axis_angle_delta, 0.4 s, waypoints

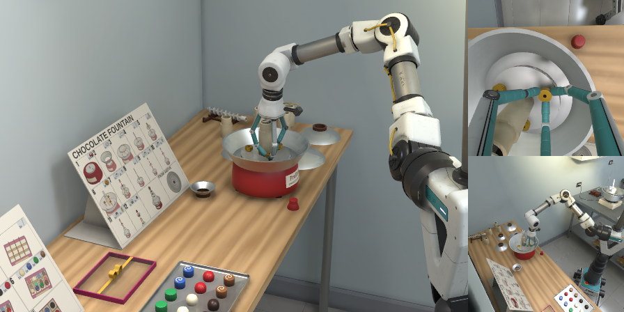R 311 -705 132, 0 -15 -99, 85 51 -8, 17, tips 0 -17 198, 13 7 198, -12 6 198. Base. Camera 752 1331 1078, -15 -90 -42, -99 16 0

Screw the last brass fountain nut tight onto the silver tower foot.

position: -0.1 0.0 -0.4; rotation: 0.95 0.32 0.00 1.2; gripper: 0.3; thumb: 0.0 1.8 -0.6; index: -2.1 -1.5 -1.0; middle: 2.1 -1.6 -1.0
base: 0.0 0.0 0.0
